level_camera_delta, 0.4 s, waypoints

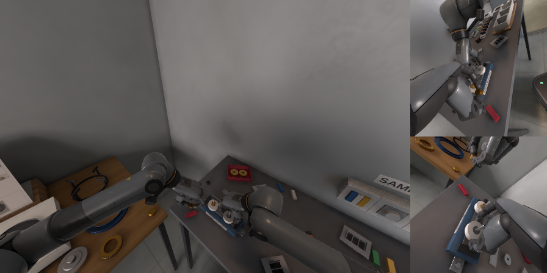R 98 570 297, 1 100 1, -72 0 70, 25, tips 17 18 123, 26 73 125, 6 45 63, -14 43 56. L -49 499 293, 1 100 0, -100 1 -4, 4, tips 17 -31 107, 25 -58 109, 6 -44 65, -13 -42 58. Base. Camera 621, 0 54 84, 100 0 0

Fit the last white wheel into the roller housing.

R500500500500500500498t500500500i500499500m500500500r500500500 L500500500500500500496t501497500i500503498m500500501r500500500 B500500500
